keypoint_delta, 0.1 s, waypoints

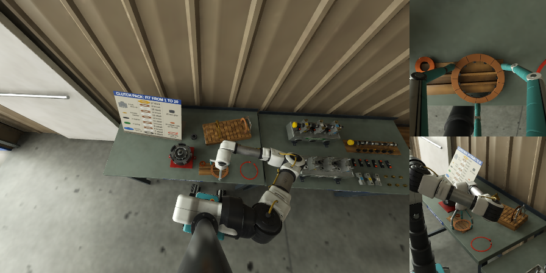R 105 1100 248, 1 100 0, 84 -1 -55, 126, tips 0 -69 200, 60 35 200, -61 35 200. Base. Camera 1116, 0 91 42, 100 0 0

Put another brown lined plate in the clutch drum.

R484453505513499493487500508t500506501i491495501m509495501 B500500500
